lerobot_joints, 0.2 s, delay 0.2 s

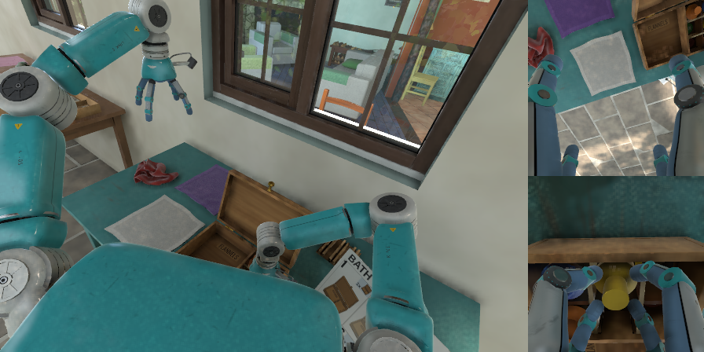R joints 90 33 -97 119 81 -67 -5, 313 -70 78, 0 1 -100, -34 94 1, 41, tips 0 -27 123, 28 0 123, 0 27 123, -28 0 123. L joints 121 55 -83 58 -65 116 -57, 500 282 506, 0 0 -100, 0 -100 0, 126, tips 0 73 123, 73 0 123, 0 -73 123, -73 0 123. Torso joints 462. Base. Camera -104 -91 811, 78 10 -61, 20 -97 10
{"right_j1.pos": 90.2, "right_j2.pos": 33.3, "right_j3.pos": -97.4, "right_j4.pos": 119.5, "right_j5.pos": 80.8, "right_j6.pos": -66.7, "right_j7.pos": -4.5, "right_grip.pos": 33, "right_thumb_x.pos": 0.0, "right_thumb_y.pos": -27.3, "right_thumb_z.pos": 122.9, "right_index_x.pos": 27.7, "right_index_y.pos": 0.0, "right_index_z.pos": 123.1, "right_middle_x.pos": 0.0, "right_middle_y.pos": 27.3, "right_middle_z.pos": 123.3, "right_ring_x.pos": -27.9, "right_ring_y.pos": 0.0, "right_ring_z.pos": 122.7, "left_j1.pos": 120.7, "left_j2.pos": 55.5, "left_j3.pos": -83.1, "left_j4.pos": 57.9, "left_j5.pos": -64.8, "left_j6.pos": 115.5, "left_j7.pos": -57.4, "left_grip.pos": 100, "left_thumb_x.pos": 0.0, "left_thumb_y.pos": 72.7, "left_thumb_z.pos": 123.1, "left_index_x.pos": 72.8, "left_index_y.pos": 0.0, "left_index_z.pos": 123.1, "left_middle_x.pos": 0.0, "left_middle_y.pos": -72.8, "left_middle_z.pos": 123.1, "left_ring_x.pos": -72.8, "left_ring_y.pos": 0.0, "left_ring_z.pos": 123.1, "t1.pos": 462.1, "forward.pos": 0.0, "left.pos": 0.0, "turn_left.pos": 0.0}

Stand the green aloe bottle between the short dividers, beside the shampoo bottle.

{"right_j1.pos": 92.3, "right_j2.pos": 34.7, "right_j3.pos": -95.4, "right_j4.pos": 121.0, "right_j5.pos": 83.8, "right_j6.pos": -68.1, "right_j7.pos": -4.9, "right_grip.pos": 42, "right_thumb_x.pos": 0.0, "right_thumb_y.pos": -33.3, "right_thumb_z.pos": 122.9, "right_index_x.pos": 32.7, "right_index_y.pos": 0.0, "right_index_z.pos": 123.1, "right_middle_x.pos": 0.0, "right_middle_y.pos": 32.8, "right_middle_z.pos": 123.3, "right_ring_x.pos": -32.9, "right_ring_y.pos": 0.0, "right_ring_z.pos": 122.7, "left_j1.pos": 120.7, "left_j2.pos": 55.5, "left_j3.pos": -83.1, "left_j4.pos": 58.0, "left_j5.pos": -64.8, "left_j6.pos": 115.5, "left_j7.pos": -57.4, "left_grip.pos": 100, "left_thumb_x.pos": 0.0, "left_thumb_y.pos": 72.7, "left_thumb_z.pos": 123.1, "left_index_x.pos": 72.8, "left_index_y.pos": 0.0, "left_index_z.pos": 123.1, "left_middle_x.pos": 0.0, "left_middle_y.pos": -72.8, "left_middle_z.pos": 123.1, "left_ring_x.pos": -72.8, "left_ring_y.pos": 0.0, "left_ring_z.pos": 123.1, "t1.pos": 462.1, "forward.pos": 0.0, "left.pos": 0.0, "turn_left.pos": 0.0}
